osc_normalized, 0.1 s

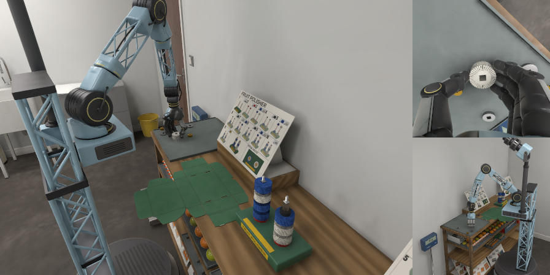R 548 264 40, 0 -1 -100, -34 94 -1, 52, tips 0 -36 175, 30 33 177, 0 40 178, -30 33 177. Base. Camera -86 -1053 740, 48 75 -45, 83 -56 -5

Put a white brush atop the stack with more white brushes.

[-0.005, -0.036, 0.047, 0.000, 0.000, -0.007, 0.51, 0.000, 0.000, 0.000, 0.000, -0.009, 0.000, 0.000, -0.006, 0.001, 0.000, 0.000, 0.000, 0.000, 0.000, 0.000]
